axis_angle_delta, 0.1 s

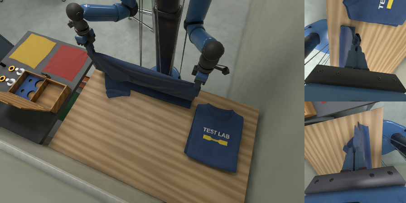R 313 -308 1050, 15 0 -99, -99 1 -15, 6. L 317 311 1050, 15 -1 -99, 99 -1 15, 4. Base. Camera 731 264 1759, -33 -17 -93, -37 93 -4

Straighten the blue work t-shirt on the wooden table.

right position: -0.8 0.0 0.5; rotation: -0.27 -0.96 0.00 0.5; gripper: 0.0
left position: -0.8 0.0 0.5; rotation: -0.08 -0.92 -0.39 0.1; gripper: 0.2
base: 0.0 0.0 0.0
